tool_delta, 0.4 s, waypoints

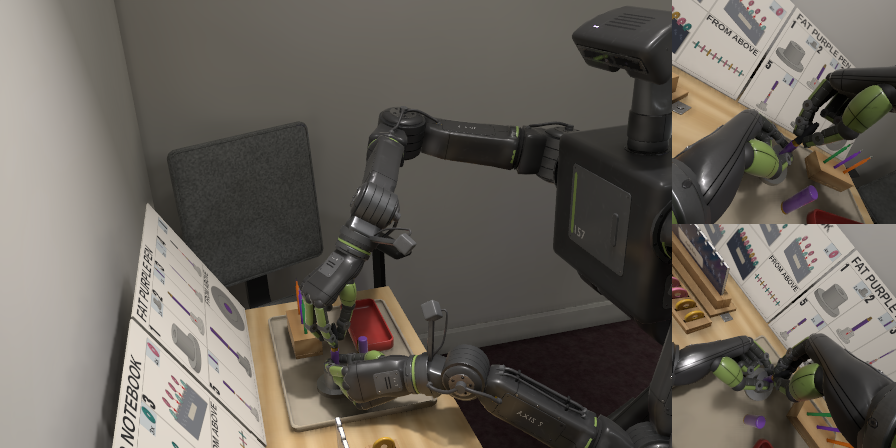R -46 617 944, 0 100 0, -83 0 -56, 2, tips 15 38 124, 24 55 126, 5 54 125, -10 40 60, -21 39 54. L -43 666 940, -53 28 80, 84 1 55, 0, tips 15 -40 123, 16 -60 125, 7 -45 63, -10 -43 56, -22 -42 51. Base. Camera 723, -3 41 91, 100 7 0

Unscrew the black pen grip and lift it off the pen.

R499502499499501455498t500507498i500496499m500497499r500501498l500500498 L500500500500500500501t504463479i512552460m500500500r500500500l500500500 B500500500
